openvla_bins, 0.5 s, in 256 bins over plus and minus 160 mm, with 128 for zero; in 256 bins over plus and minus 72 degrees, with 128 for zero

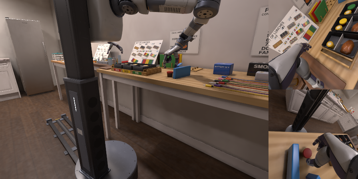R 244 -158 927, 3 95 31, -100 5 -4, 36, tips 15 12 124, 15 82 125, 7 43 74, -10 41 66, -21 39 59. L -191 -360 1363, 4 95 30, -97 11 -23, 96, tips 15 24 116, 21 -118 117, 4 -118 118, -12 -119 114, -28 -115 95. Base. Camera 1069, -4 -95 -30

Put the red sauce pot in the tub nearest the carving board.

128 139 132 127 127 127 95 128 128 128 128 128 128 128 128 128 128 128 128 128 128 128 128 128 128 128 128 128 255 128 128 128 128 128 128 128 128 128 128 128 128 128 128 128 128 128 128
